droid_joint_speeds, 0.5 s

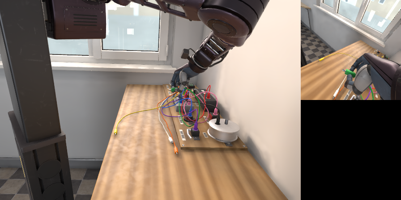R joints 39 77 -67 119 105 -49 -37, 306 -194 203, -30 11 -95, 38 93 -1, 2, tips 14 28 90, 16 47 91, 5 38 52, -8 37 47, -19 35 43. Torso joints 818. Base. Camera -185 -641 420, 60 71 -36, 77 -64 3

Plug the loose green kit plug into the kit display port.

[0.10, -0.40, 0.04, -0.51, -0.34, 0.06, 0.03, 1.00, 0.006, 0.021, -0.019, 0.007, -0.018, -0.021, 0.000, 0.000, 0.000, 0.000, 0.000, 0.000, 0.000, 0.000, 0.000, 0.000, 0.000, 0.000, 0.000]
